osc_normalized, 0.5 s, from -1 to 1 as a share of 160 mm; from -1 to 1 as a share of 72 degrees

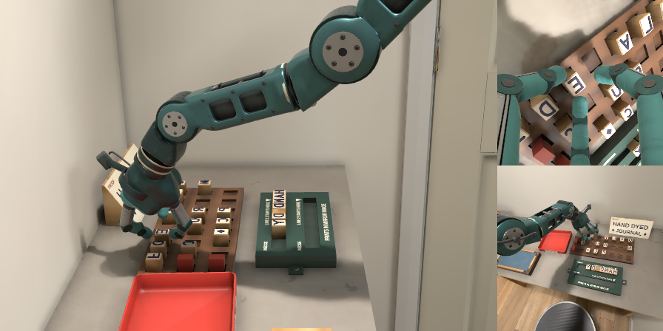R 481 -363 49, -19 -46 -87, -97 -6 25, 35, tips 0 -26 153, 22 13 153, -23 13 153. Camera 713 736 601, -31 -87 -37, -94 35 -3

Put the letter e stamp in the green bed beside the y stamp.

[0.000, -0.001, -0.036, 0.000, 0.000, 0.000, 0.88, 0.000, 0.056, -0.016, -0.063, -0.031, -0.022, 0.072, -0.039, -0.021]
